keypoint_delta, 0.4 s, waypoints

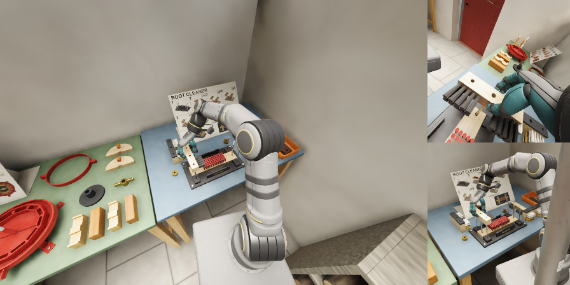R -110 510 391, 12 96 -24, -90 0 -43, 24, tips 12 20 104, 19 57 105, 5 57 105. Base. Camera 658, 0 74 68, 100 0 0

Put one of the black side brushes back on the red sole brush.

R500545500487499493514499506t503527491i498486496m499488496 B500500500
